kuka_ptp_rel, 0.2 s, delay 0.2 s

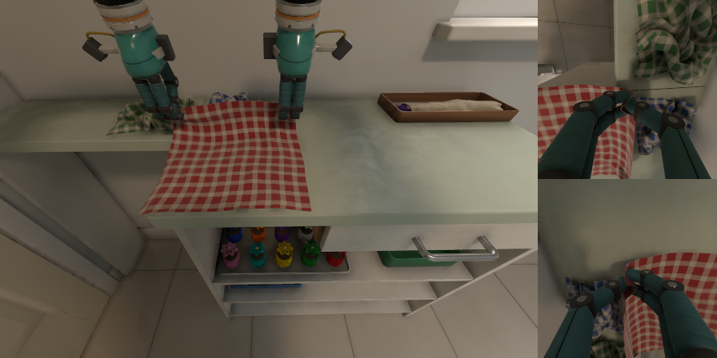R joints 101 28 -105 71 93 -56 -115, 575 -38 866, 25 0 -97, -97 0 -25, 0, tips 0 -4 143, 12 5 144, -12 7 145. L joints 100 48 -111 82 -86 50 55, 574 190 863, 24 0 -97, 97 0 24, 0, tips 0 4 143, 12 -3 145, -12 -4 145. Torso joints 485. Base. Head 0 44. Camera 190 0 1046, 72 0 -69, 0 -100 0

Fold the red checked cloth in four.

R: PTP_REL {A1 0.49, A2 1.15, A3 -0.10, A4 2.19, A5 -0.50, A6 -0.02, A7 1.15}
L: PTP_REL {A1 0.53, A2 0.13, A3 -0.09, A4 1.16, A5 -0.39, A6 0.16, A7 1.17}
